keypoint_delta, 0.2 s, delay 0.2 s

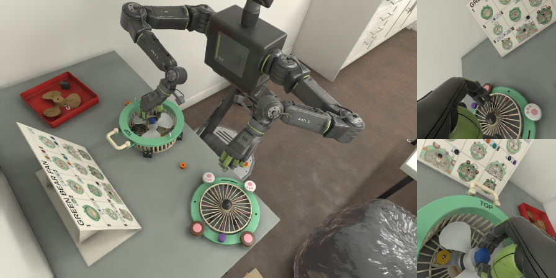R -130 865 740, 0 100 1, -92 0 -39, 19, tips 15 29 124, 24 63 126, 5 62 125, -10 42 56, -22 42 51. L 169 765 502, 0 100 0, 69 0 73, 57, tips 15 -11 124, 24 -82 125, 6 -83 125, -10 -40 66, -21 -40 59. Base. Camera 962, 9 79 60, 99 -12 0

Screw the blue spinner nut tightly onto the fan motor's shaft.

R501499498505501485490500519t500498500i500502500m500502500r500500500l501499501 L499500500t500500500i500499500m500499500r500500500l500500500 B500500500
